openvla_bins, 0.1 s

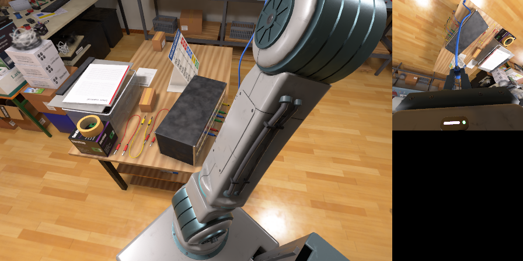R 140 -392 413, -15 28 95, -92 31 -24, 13. Base. Head -44 52. Camera 1616, 0 -62 -79

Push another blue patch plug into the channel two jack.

140 130 127 127 129 131 0 128 128 128 128 128
